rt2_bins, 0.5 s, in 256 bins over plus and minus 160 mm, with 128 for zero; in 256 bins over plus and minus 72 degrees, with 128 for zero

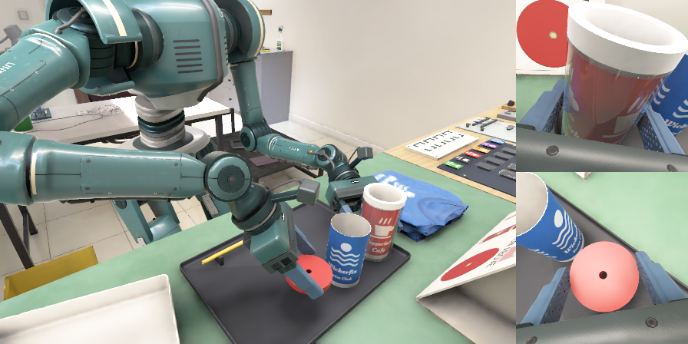R 490 -215 80, 53 31 -79, 50 -87 0, 72. L 558 -32 62, 72 -64 -27, -67 -75 0, 72. Base. Camera 599 -548 435, -46 75 -47, 85 53 0

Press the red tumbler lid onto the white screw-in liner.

0 136 165 205 132 122 133 111 128 128 128 128 128 128 96 128 128 128
